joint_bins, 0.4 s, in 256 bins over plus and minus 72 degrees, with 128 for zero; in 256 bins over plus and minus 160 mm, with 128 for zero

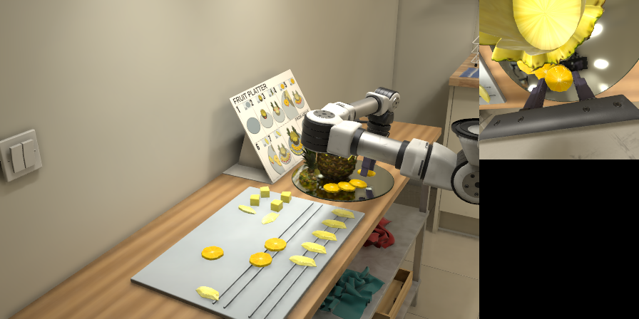R joints -9 98 90 112 88 98 -103, 580 -302 48, 14 16 -98, 1 -99 -16, 51. Torso joints 609. Base. Camera 128 1129 718, 50 -78 -39, -85 -52 -4

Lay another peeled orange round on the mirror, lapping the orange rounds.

130 126 132 127 132 126 127 113 128 128 128 128
